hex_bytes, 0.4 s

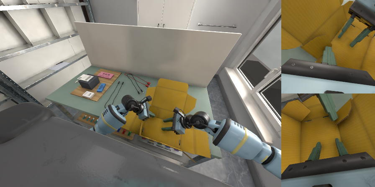R 150 558 271, -64 73 23, 33 -1 95, 47. L 81 543 330, 68 73 7, 10 0 -99, 0. Base. Camera 1426, 0 71 70, 100 0 0

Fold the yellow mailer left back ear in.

80080080080080080092A78293C5DE85088E4A1FF1800800800
